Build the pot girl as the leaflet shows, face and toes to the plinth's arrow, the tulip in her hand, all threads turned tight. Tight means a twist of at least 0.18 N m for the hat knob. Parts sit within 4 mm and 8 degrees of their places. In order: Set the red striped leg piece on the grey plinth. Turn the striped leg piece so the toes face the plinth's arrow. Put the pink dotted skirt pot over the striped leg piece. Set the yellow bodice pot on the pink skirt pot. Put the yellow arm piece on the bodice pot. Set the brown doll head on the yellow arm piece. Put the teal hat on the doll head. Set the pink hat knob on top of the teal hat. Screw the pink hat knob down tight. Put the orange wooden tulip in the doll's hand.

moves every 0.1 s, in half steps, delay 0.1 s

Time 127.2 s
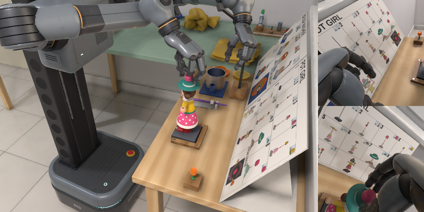C537 R519609433499600499585500448032t517522624i526571625m506571625r487540566e423557398 L564622474467593482455501589030t517486624i526422625m506456575r487459566e520592578

R499500499501398499500
R499498496501406499500
R500500497503410500500e490508495
R501500499503412500500e514522495
R501498501501410499500e534552490
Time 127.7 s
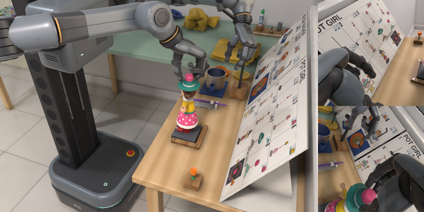C537 R519609433500600498593500536032t517522624i526571625m506571625r487540566e412561394 L564622474467593482455501589030t517486624i526422625m506456575r487459566e520592578

R499500499501404501500
R500502497501396501500
R501500499501392501500
R501500501501392501500t500504500i500497500m500498500
R501500501500392503500t500506500i499495500m500495500
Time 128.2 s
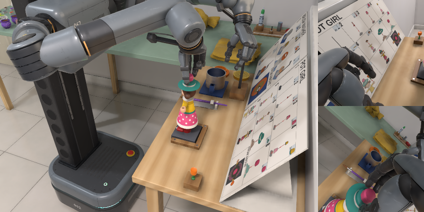C537 R519609432502600499524501597032t517522624i526571625m506571625r487540566e427573395 L564622474467593482455501589030t517486624i526422625m506456575r487459566e520592578

R501500501500396503500t500506500i499495500m500495500e595508559
R500500503500412503500t500505500i499494500m500495500
R499500501500436503500t500505500i500499500m500495500
R497500500500464503500t500500499m500495500
Rt500505499i500496499m500498499
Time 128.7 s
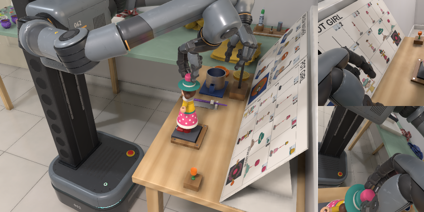C537 R519609432501600500449500586020t517528624i525566625m506564625r487540566e448576407 L564623474467593482455501589030t517486624i526422625m506456575r487459566e520592578

Rt501516496i499490498m500494497r500500498
Rt501519494i499490497m500493496r500500497
R500500500t502520493i499490497m500492496
Rt503521493i499489497m500491496r500500497
R500498500499510499500t503521493r500500497
